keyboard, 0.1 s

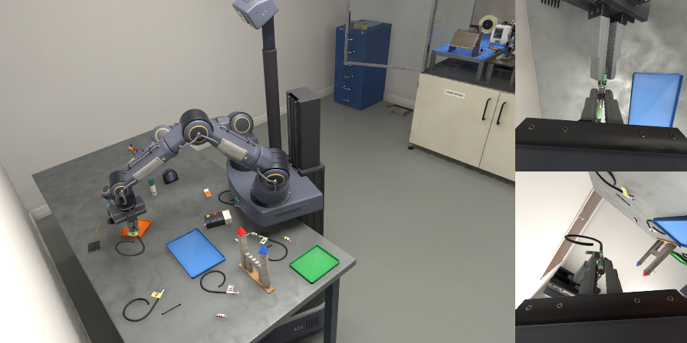R -546 901 1076, 55 5 -83, 61 65 45, 12. L -523 896 1043, -10 99 14, 83 0 56, 10. Base. Camera 1070, -4 55 84, 100 8 0

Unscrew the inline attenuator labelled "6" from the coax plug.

R> k1 j1 x11 L> x10
